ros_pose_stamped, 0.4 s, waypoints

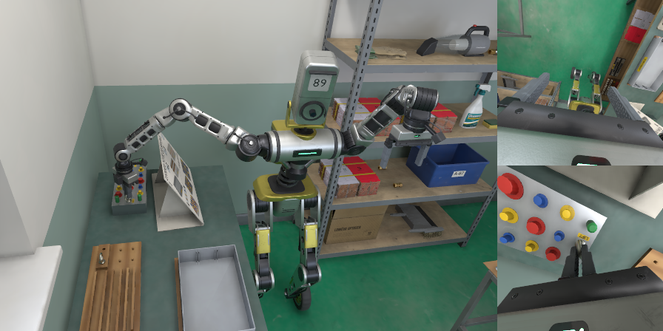R -58 -704 94, 0 0 -100, 79 61 0, 8. L 437 160 518, 0 0 -100, 0 -100 0, 110. Base. Camera 1256 -537 1109, -80 21 -56, 21 97 7
right_pose: {position: {x: -0.0581, y: -0.7040, z: 0.0941}, orientation: {x: -0.443, y: -0.896, z: -0.001, w: 0.000}}
right_gripper: {position: 0.0076}
left_pose: {position: {x: 0.4370, y: 0.1599, z: 0.5178}, orientation: {x: -1.000, y: 0.000, z: 0.000, w: 0.000}}
left_gripper: {position: 0.1100}
base: {forward: 0.0000, left: 0.0000, turn_left: 0.000}

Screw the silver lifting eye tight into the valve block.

right_pose: {position: {x: -0.0581, y: -0.7040, z: 0.0961}, orientation: {x: -0.443, y: -0.897, z: -0.001, w: 0.000}}
right_gripper: {position: 0.0449}
left_pose: {position: {x: 0.4371, y: 0.1604, z: 0.5176}, orientation: {x: -1.000, y: 0.000, z: 0.000, w: 0.000}}
base: {forward: 0.0002, left: 0.0000, turn_left: 0.000}
